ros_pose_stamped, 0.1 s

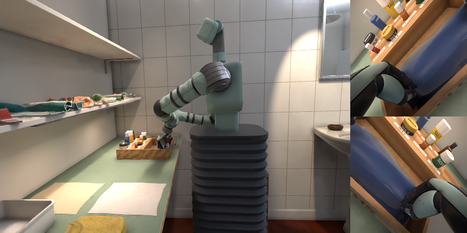R 352 -347 47, -21 -1 -98, 98 5 -21, 0, tips 14 38 103, 18 47 105, 4 44 104. L 346 -160 48, -21 -1 -98, -98 -4 21, 0, tips 12 -35 103, 18 -45 105, 3 -44 104. Base. Camera 77 1150 438, 14 -98 -14, -99 -14 -4
right_pose: {position: {x: 0.3520, y: -0.3473, z: 0.0473}, orientation: {x: -0.686, y: -0.720, z: 0.076, w: 0.073}}
right_gripper: {position: 0.0000}
right_thumb: {thumb_x: 0.0141, thumb_y: 0.0381, thumb_z: 0.1028}
right_index: {index_x: 0.0180, index_y: 0.0472, index_z: 0.1053}
right_middle: {middle_x: 0.0043, middle_y: 0.0441, middle_z: 0.1037}
left_pose: {position: {x: 0.3464, y: -0.1598, z: 0.0480}, orientation: {x: 0.718, y: -0.688, z: -0.074, w: 0.077}}
left_gripper: {position: 0.0000}
left_thumb: {thumb_x: 0.0117, thumb_y: -0.0352, thumb_z: 0.1028}
left_index: {index_x: 0.0181, index_y: -0.0448, index_z: 0.1053}
left_middle: {middle_x: 0.0032, middle_y: -0.0438, middle_z: 0.1043}
base: {forward: 0.0000, left: 0.0000, turn_left: 0.000}

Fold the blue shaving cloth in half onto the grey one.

right_pose: {position: {x: 0.3528, y: -0.3471, z: 0.0459}, orientation: {x: -0.686, y: -0.720, z: 0.074, w: 0.071}}
right_thumb: {thumb_x: 0.0172, thumb_y: 0.0645, thumb_z: 0.0868}
right_index: {index_x: 0.0160, index_y: 0.0263, index_z: 0.0949}
right_middle: {middle_x: 0.0044, middle_y: 0.0358, middle_z: 0.0995}
left_pose: {position: {x: 0.3468, y: -0.1601, z: 0.0468}, orientation: {x: 0.720, y: -0.686, z: -0.069, w: 0.074}}
left_thumb: {thumb_x: 0.0169, thumb_y: -0.0624, thumb_z: 0.0876}
left_index: {index_x: 0.0160, index_y: -0.0235, index_z: 0.0938}
left_middle: {middle_x: 0.0041, middle_y: -0.0347, middle_z: 0.0991}
base: {forward: 0.0000, left: -0.0001, turn_left: 0.000}
